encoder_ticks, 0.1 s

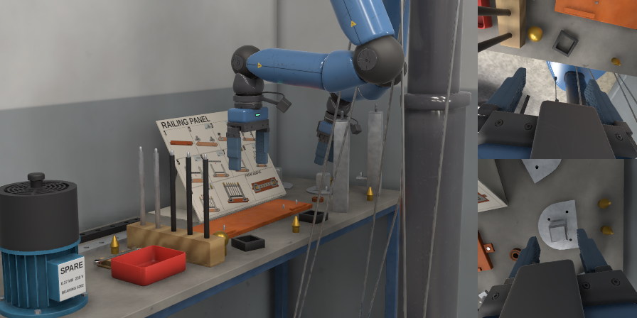R joints 40 0 82 10 -71 -43, 402 -435 107, 26 0 -97, 0 -100 0, 60. L joints -2 -34 128 0 -95 2, 230 211 209, 0 0 -100, 0 -100 0, 94. Torso joints 822. Base. Camera -696 1489 483, 59 -79 -17, -80 -60 -1
2502,2044,2985,2165,1242,1564,60,2025,1667,3507,2048,970,2071,94,822,0,0,2048

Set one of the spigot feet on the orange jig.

2502,2045,2973,2165,1254,1565,60,2025,1667,3507,2048,970,2071,94,822,0,0,2048
